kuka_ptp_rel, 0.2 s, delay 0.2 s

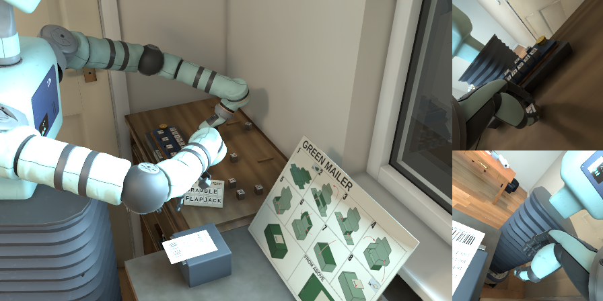R joints 78 32 -82 87 150 -108 -75, 361 -54 113, -3 -2 -100, -100 6 3, 30, tips 12 18 104, 21 61 106, 5 61 105. L joints 57 49 -62 53 145 -127 -100, 457 352 37, 0 0 -100, 92 38 0, 15, tips 13 -25 104, 20 -52 105, 6 -53 105. Torso joints 277. Base. Camera 486 -1051 933, 2 84 -55, 100 -2 0

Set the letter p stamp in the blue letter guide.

R: GRIP(30.5)
L: PTP_REL {A1 0.14, A2 4.33, A3 -0.24, A4 7.66, A5 2.90, A6 -0.25, A7 4.24}
L: GRIP(0.4)
